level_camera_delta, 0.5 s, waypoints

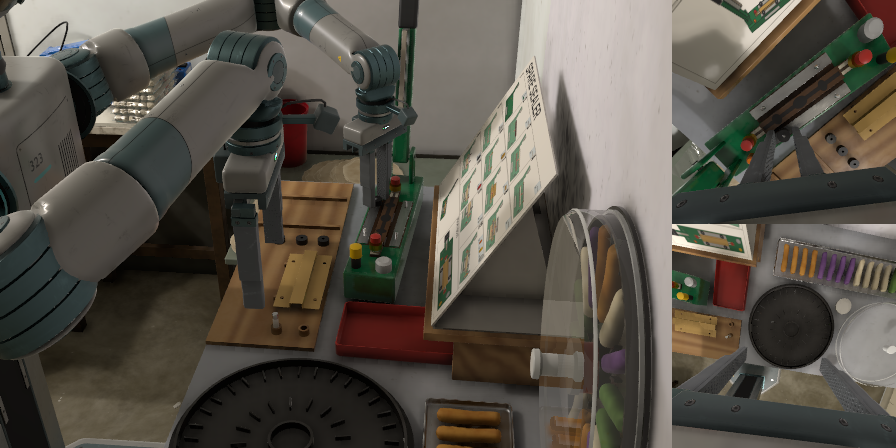R -106 578 831, 0 100 0, -10 0 -99, 128. L 53 785 1346, 0 100 0, -67 0 -74, 30. Base. Camera 870, -2 53 85, 100 3 0

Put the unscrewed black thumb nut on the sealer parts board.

R500500500 L500500500500501500484
